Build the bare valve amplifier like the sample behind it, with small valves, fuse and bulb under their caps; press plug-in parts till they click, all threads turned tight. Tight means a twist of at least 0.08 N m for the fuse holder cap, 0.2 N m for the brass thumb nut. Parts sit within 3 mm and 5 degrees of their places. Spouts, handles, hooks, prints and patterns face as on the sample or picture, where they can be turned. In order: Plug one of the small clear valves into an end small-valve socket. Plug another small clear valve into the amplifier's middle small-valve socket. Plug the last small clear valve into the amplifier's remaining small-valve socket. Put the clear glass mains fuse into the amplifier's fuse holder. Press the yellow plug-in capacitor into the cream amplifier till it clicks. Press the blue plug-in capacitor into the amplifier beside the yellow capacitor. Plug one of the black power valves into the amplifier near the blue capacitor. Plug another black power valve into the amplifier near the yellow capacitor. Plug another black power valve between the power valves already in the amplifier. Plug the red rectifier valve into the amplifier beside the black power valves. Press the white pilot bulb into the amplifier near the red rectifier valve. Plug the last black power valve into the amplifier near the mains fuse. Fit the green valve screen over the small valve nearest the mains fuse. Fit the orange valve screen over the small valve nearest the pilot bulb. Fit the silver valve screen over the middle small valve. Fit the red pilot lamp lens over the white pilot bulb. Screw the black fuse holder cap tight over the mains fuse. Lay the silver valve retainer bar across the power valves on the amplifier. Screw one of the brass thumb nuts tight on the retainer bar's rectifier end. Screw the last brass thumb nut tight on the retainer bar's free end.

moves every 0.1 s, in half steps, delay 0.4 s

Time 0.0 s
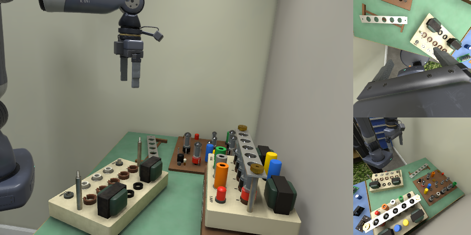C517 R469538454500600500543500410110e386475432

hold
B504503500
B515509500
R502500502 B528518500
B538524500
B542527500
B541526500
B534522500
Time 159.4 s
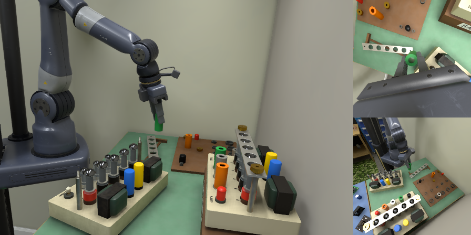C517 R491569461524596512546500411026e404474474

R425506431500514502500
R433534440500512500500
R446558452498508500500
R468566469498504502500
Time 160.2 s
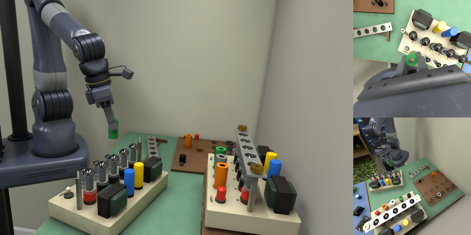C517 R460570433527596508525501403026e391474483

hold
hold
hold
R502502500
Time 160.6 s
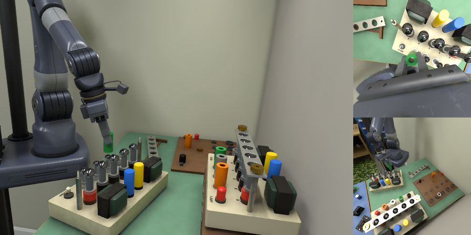C517 R458578432526596507525500403026e395474479

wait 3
R500508498
R500518498502500500500
R500528498
R500538500
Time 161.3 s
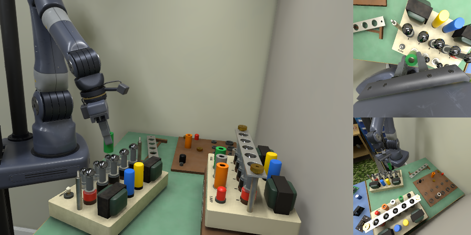C517 R458578432526596507525500403026e395474479

R500542500
R500542500
R500534500
R500524502
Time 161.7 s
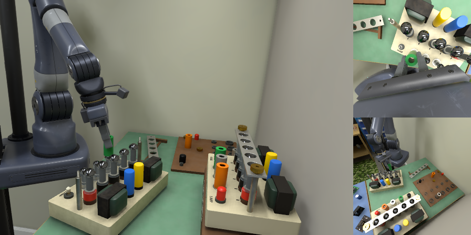C517 R458582431526596508525501403026e397474476

R500518500
R500518500
R500518500
R502518502
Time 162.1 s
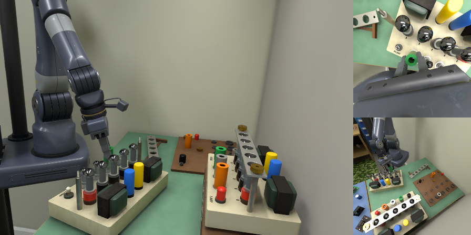C517 R458591431526596508525501403026e402474471

R502522502
R504528503
R504528503
hold
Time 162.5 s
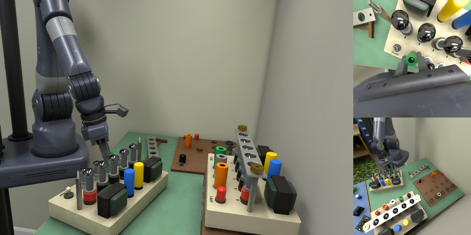C517 R458595431526596508525501403026e405474468

hold
R502518502
R502508502
R500502500
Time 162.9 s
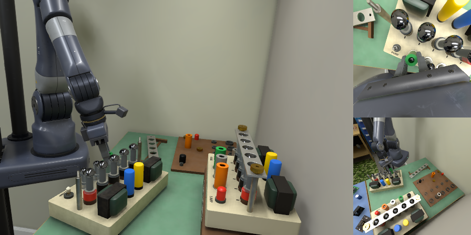C517 R458595431527596507525501403026e405474468

R500498500
hold
hold
R500496500500500502514
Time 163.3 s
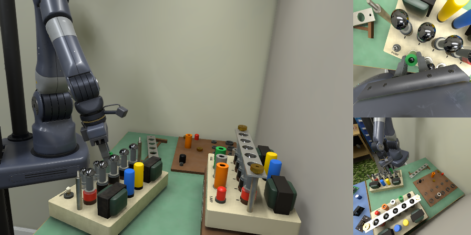C517 R458595431527596507525500403026e405474468

hold
R500498500
hold
hold
hold
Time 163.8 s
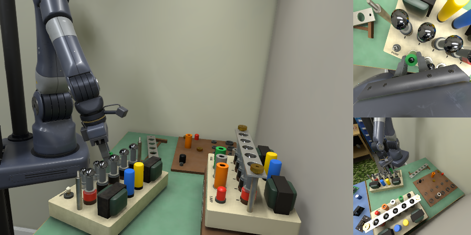C517 R458595431527596507525500403030e405474468

R500496500
R500472500
R502444502
R510422514502502500500
R526414530502504502500
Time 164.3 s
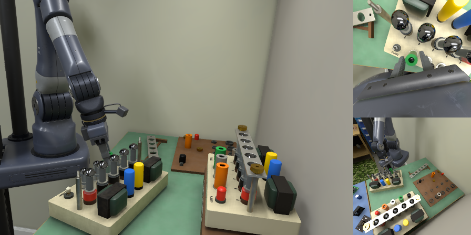C517 R458594431526596507525501403040e405474468

R545432553501508504500
R559460573503514506500
R565486582503520508500
R567502584503522508500
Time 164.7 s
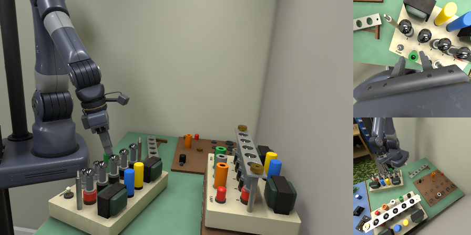C517 R459584432526596507524501403040e398474476

R569512584505524509500
R569518584505524511500
R569520586503524510500
R569520586503524508500
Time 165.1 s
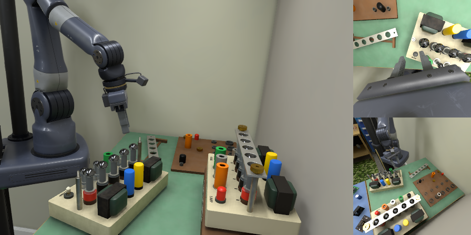C517 R470573447522597506514503401040e393474479

R569520584503524508500
R569520584503524510500
R569520586501524510500
R567520584501524508500
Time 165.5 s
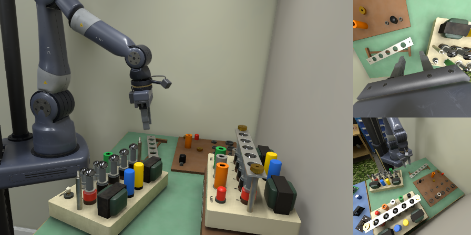C517 R486576466515599504495504400040e405474475

R569522584501524508500
R569524584501522508500
R565530582499518506500
R564536579499516504500
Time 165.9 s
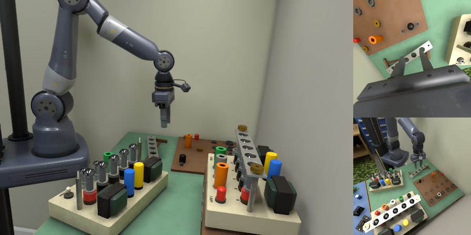C517 R501580484508600502477503403040e423477478

R548542559500510502500
R531542537
R516528518502502500500
hold
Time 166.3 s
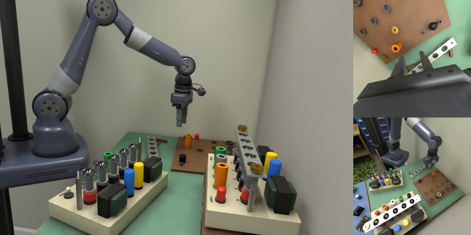C517 R516586503501600500461501408040e442486486

hold
hold
R498498498
hold
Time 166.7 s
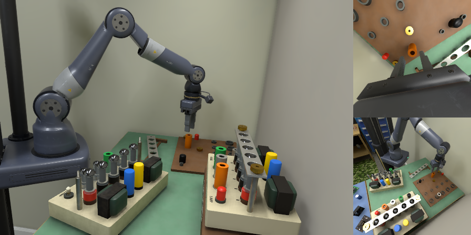C517 R523594513500600500456499410040e452493492

R496498497
hold
hold
R498498498
hold
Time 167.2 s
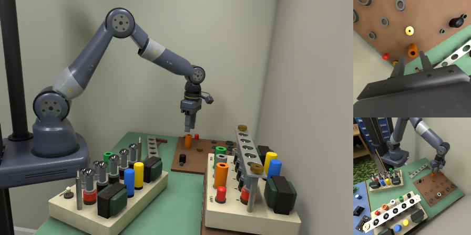C517 R523594513500600500456500410040e452493492

hold
R498516498
R498532498
R498542498
R500540498
R498536498
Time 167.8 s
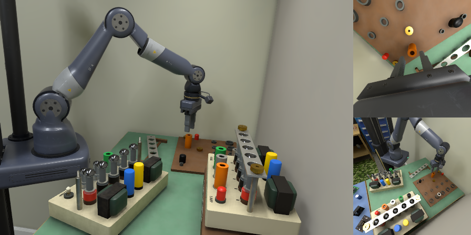C517 R523594512500600500456500410040e451493491

R498526500
R498516500
hold
hold
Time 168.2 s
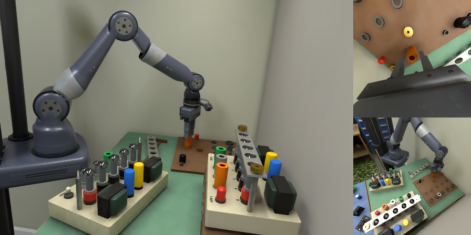C517 R523602512500600500456500410040e455496492

hold
R498498498500500500460
hold
hold
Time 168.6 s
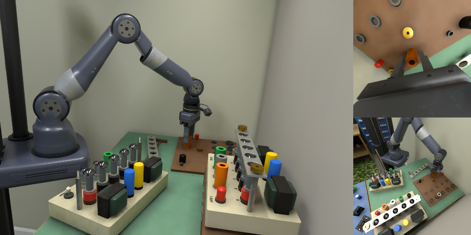C517 R523606512500600500456500410040e456497493

hold
hold
hold
hold
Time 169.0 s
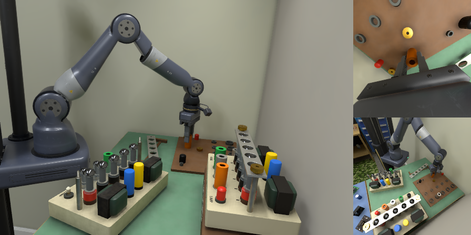C517 R523606512500600500456500410027e456497493

hold
R500486500
R500466500
R493442493
R483420479
R469412459
R456422441
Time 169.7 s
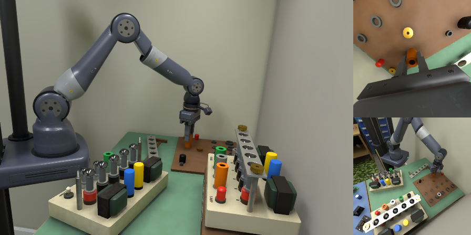C517 R523604512500600500456500410027e456497493

R447438428
R440452421
R437462417
R437472417
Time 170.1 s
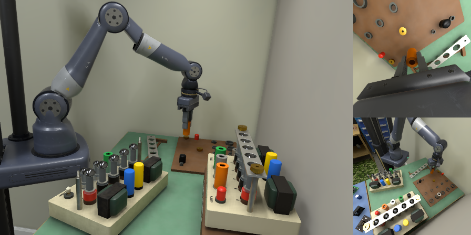C517 R519587506500600500456500410027e447489489

R435476414
R435476414
R437478415
R435478412
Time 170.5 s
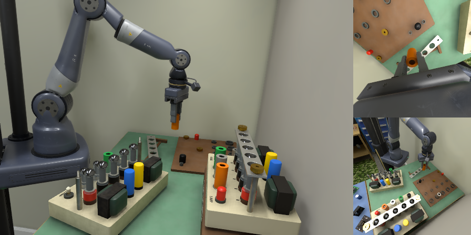C517 R506577489500600501456501410027e432480480

R435478412
R437478415
R435476412
R435476412
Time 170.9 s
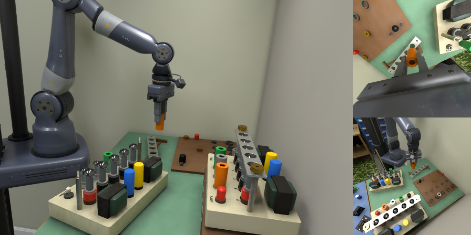C517 R492572470500600501456501410027e417476475

R437478415
R439478415
R437478413
R437482413
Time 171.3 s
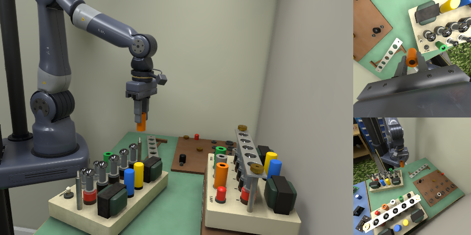C517 R477567451501600501456501410027e404474474

R437492413
R439504413
R443526417
R451554431
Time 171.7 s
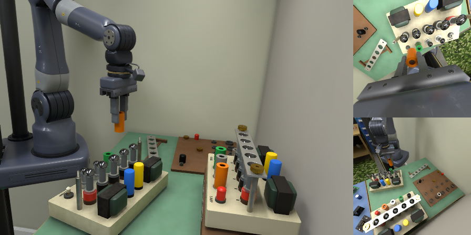C517 R463562432501600501456501410027e397474476

R465568449
R484568472
R493552489
R498522498
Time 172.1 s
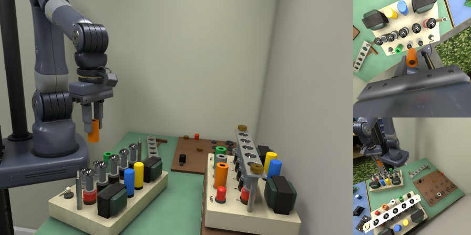C517 R450566414501600501456501410027e399474475

hold
hold
hold
R502500500
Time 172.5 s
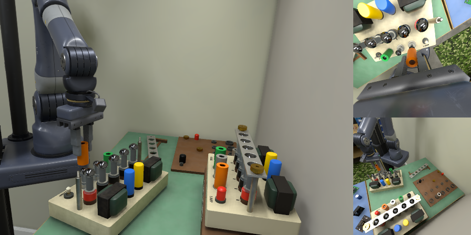C517 R446578408500600500456500410027e404474467

R504502503
hold
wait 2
R500508500
R500518498
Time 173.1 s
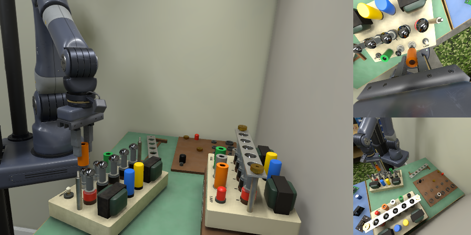C517 R446578409500600500456500410027e404474467

R500528498
R500536500
R500542500
R500542500
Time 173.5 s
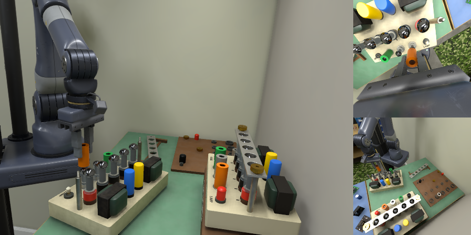C517 R447580409500600500456500410027e404474466

R500534502
R502522502
R500518500
R500518500
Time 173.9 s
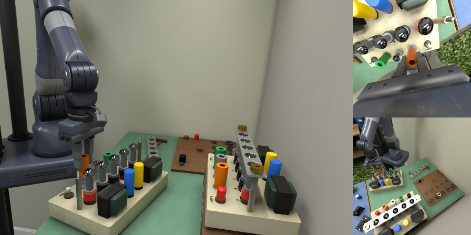C517 R447588408500600500456500410027e408475462

R500518500
R500518500
R500524502
R500530502
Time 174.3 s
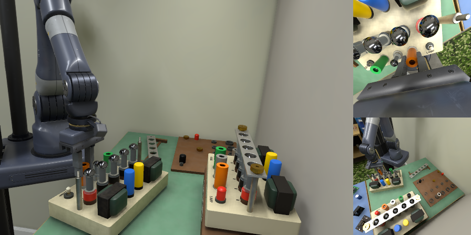C517 R447594408500600500456500410027e410476458

R500530502
hold
hold
R500520502
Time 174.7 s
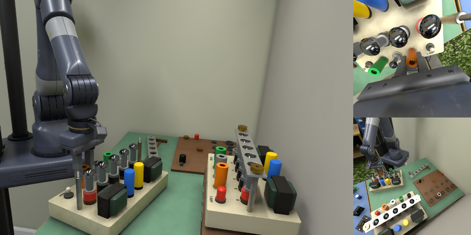C517 R447595408500600500456500410027e411476457

R500510502
R500502500
R500498500
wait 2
R500496500500500500513
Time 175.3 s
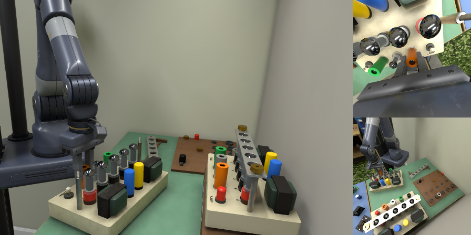C517 R447595408500600500456500410027e411477457

hold
hold
hold
hold
hold
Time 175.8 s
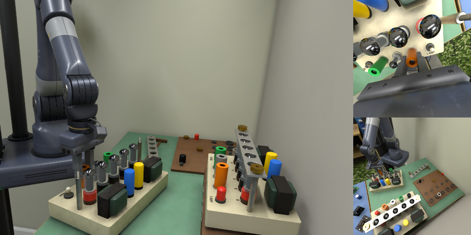C517 R447595408500600500456500410031e411476458

R500486502
R500460500
R511438506
R530428518
R554436534502502500500
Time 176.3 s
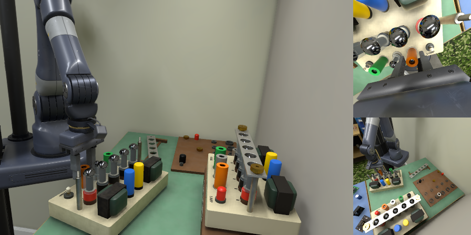C517 R447594408500600500456500410040e411476458

R575458545502506500500
R590478553500508500500
R593492555500510500500
R593500555500512500500
